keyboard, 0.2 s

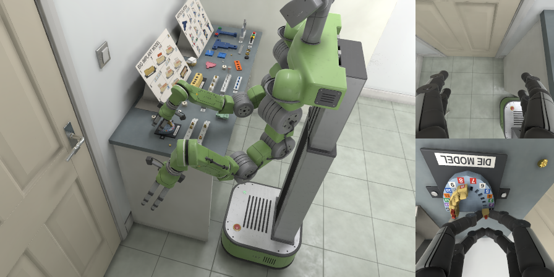R -210 1037 1104, -50 87 5, -17 -4 -98, 7, tips 18 -9 146, 18 13 147, -18 6 145, -18 -5 145. L -148 905 638, -44 89 12, 26 0 97, 126, tips 18 74 147, 18 -74 147, -18 -74 147, -18 74 147. Base. Camera 1085, 2 71 70, 100 -3 0

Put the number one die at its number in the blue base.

R> r6 s1 x7 thumb 0 -10 4 index 0 16 8 middle 0 12 7 ring 0 -13 7
